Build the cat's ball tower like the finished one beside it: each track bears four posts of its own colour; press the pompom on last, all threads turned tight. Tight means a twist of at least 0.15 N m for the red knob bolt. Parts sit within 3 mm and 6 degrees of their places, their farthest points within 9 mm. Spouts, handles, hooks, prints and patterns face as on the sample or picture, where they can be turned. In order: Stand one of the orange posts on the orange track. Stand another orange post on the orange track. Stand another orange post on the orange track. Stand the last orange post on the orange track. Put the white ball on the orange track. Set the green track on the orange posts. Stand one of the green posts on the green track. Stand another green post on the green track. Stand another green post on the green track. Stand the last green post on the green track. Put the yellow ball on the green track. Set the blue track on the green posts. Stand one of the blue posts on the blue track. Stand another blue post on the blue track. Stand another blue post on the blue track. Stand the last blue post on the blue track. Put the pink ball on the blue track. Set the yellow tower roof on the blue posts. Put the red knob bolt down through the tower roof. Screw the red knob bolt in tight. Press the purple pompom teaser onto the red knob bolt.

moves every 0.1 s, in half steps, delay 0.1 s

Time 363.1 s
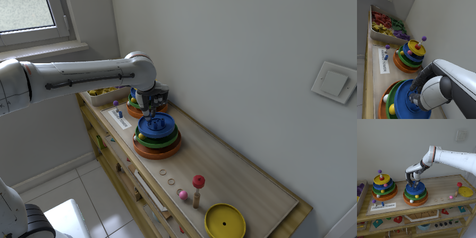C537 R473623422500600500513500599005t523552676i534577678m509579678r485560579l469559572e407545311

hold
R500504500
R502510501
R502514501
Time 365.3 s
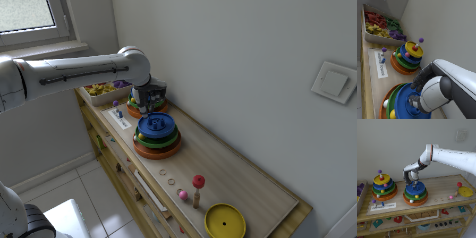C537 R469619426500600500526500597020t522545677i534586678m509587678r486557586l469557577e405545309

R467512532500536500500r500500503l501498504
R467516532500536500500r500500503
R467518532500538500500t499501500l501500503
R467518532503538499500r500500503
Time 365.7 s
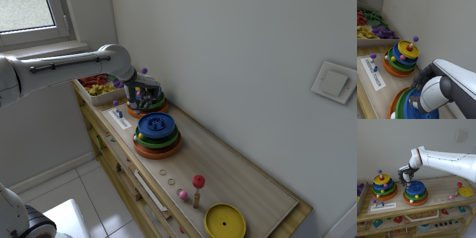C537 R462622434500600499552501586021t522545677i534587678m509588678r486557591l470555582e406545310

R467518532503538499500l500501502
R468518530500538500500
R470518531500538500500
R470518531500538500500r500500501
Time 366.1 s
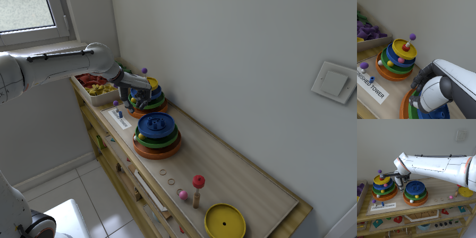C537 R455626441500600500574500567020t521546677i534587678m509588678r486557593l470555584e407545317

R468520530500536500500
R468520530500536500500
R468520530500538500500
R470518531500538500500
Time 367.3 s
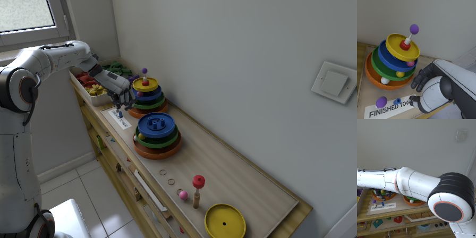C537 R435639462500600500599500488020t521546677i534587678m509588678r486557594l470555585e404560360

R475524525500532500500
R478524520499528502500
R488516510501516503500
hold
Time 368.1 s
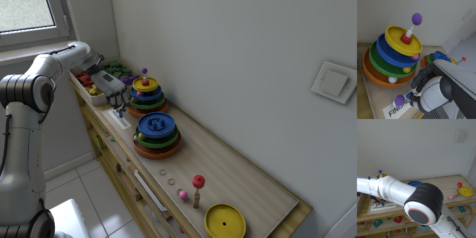C537 R429645468500600501594500465020t521546677i534587678m509588678r486557594l470555585e402569371

R504526497
R504530497
R501524498
R499514497
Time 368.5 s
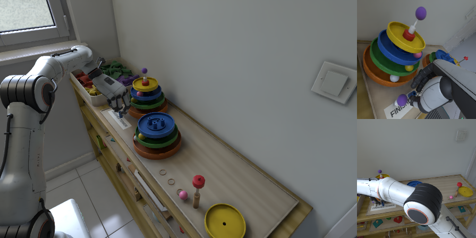C537 R430650468500600500594500465020t521546677i534587678m509588678r486557594l470555585e402570372

hold
hold
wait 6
Rt500506500i500496500m500495500
hold
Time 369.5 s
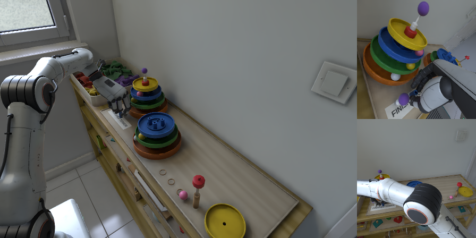C537 R430652468500600500594500465020t521546677i534587678m509587678r486557594l470555585e402570372

Rt500506500i500496500m500495500
Rt500505500i500496500m500495500
Rt500500499i500496501m501500500
R502498496t500500499i500496500m500501499
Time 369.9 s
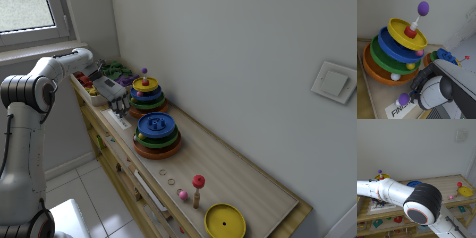C537 R430651468500600500594500465008t521552677i534581678m509582679r486557594l470555585e402570372

Ri500494499
Ri500498500m500499500
Rt501508498i499497499m500496499r500500498l501500498
Rt502514496i498495498m500493498r500500496l501501496
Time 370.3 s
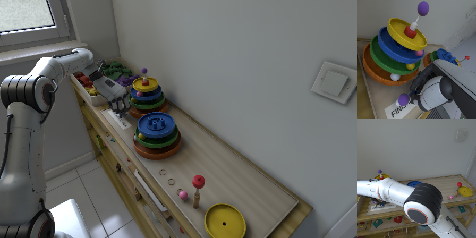C537 R430652468500600500594500465008t521551677i534578678m509583678r486557594l470555585e402570372

Rr500500496
Rr500500496l501501496
Rt501511497r500500496l501501497
Rr500500496l500501497
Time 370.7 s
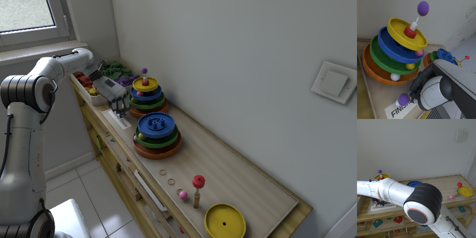C537 R430651468500600500594500465005t522553676i533578678m509581678r486557588l470557579e402570372

Rr499501496l500500497
R499498497r499501496l500501497
hold
R499486497r500501497l500501497
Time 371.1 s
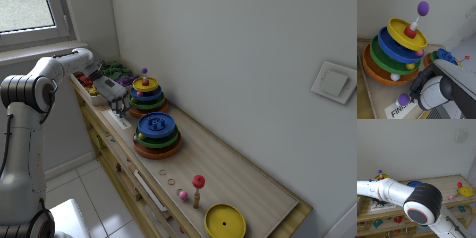C537 R430651468500600500594500465005t521553676i533578678m509582678r486558583l470558575e402570372

R499462497
R504444493500494500500r500502498l500501498
R511440488500484500500
R521444482500474500500r499502499
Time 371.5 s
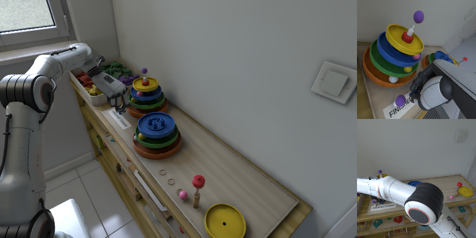C537 R430643467500600500595500469005t521553676i533578678m509582678r486559581l469559573e403567368

R526454477500468500500t501513496i499494498m499494497r499502499
R529462475501464498500t501514495i499493497m499493496
R533470472501464498500t501516494i499492497m499492496r500501499
R535472469500462500500
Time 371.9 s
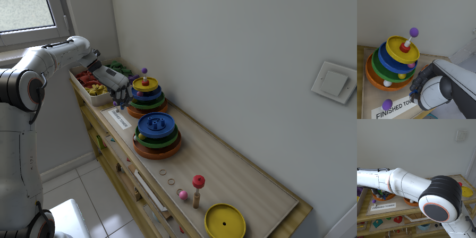C537 R436634463500600500600500493004t522554676i534577678m508581677r485561580l469560572e405557355

R535478469500464500500t501515495
R538478468501464498500
R538480468501464498500
R539478466503464499500
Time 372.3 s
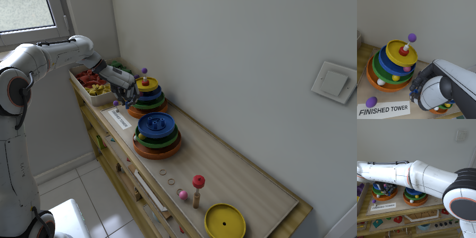C537 R444630456500600499598500521002t522555676i534576677m508581677r486561580l469560572e408550340

R539480466503464499500
R539480466501464498500
R538480468500466500500
R537480470502466501500
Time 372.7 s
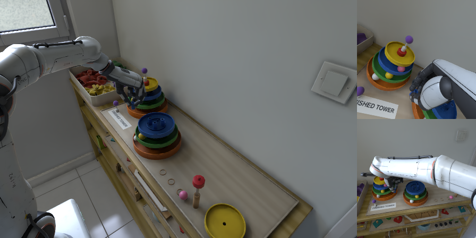C537 R452626450500600500588500547002t522555676i534576677m508581677r486561580l469560572e409546327

R538480468502464501500
R539480466501464498500
R538480468501464498500
R538480468500464500500
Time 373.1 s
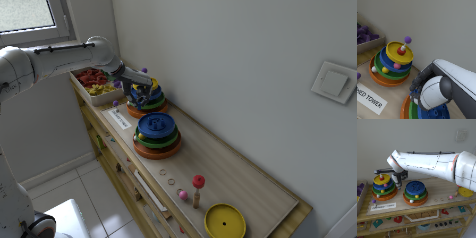C537 R460622443500600500572500569002t522555676i534576677m508581677r486561580l469560572e408545318

R539480466500466500500t500513496i498494498
R539482466502464501500
R538482468502464501500
R540482467501464498500
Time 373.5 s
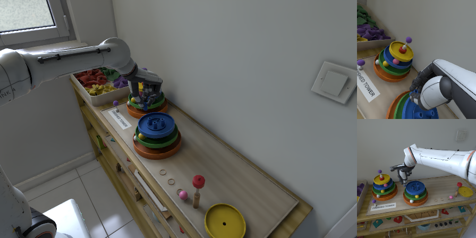C537 R468619437500600500550500586003t522555676i534576678m508581677r486561580l469560572e408545314

R540486467500464500500
R540494467500464500500
R539506469500464500500
R528520477500470500500
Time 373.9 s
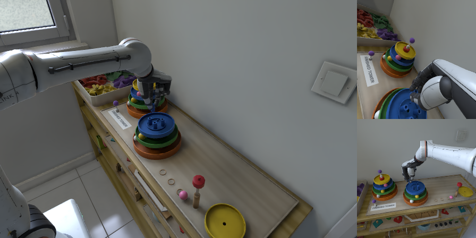C537 R477617430500600501525499597003t522555676i534576678m508581677r486561580l469560572e410545315

R516536486500480500500
R504534493500490500500
R500516496t499513495m500491496
hold
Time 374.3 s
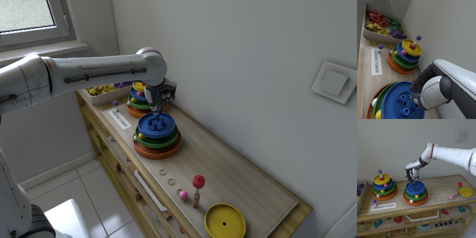C537 R480623428500600501512499599003t522555676i534576678m508581677r486561580l469560572e412545317

Rt498508497i498497498m501494497
hold
R498502499i499497499
R497508501
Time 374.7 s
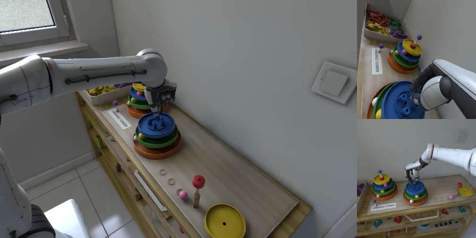C537 R480623428500600501512499599004t521554676i533577677m509582677r486561580l469560572e413545317

R497514501
R499516497
R500514496
R501514494
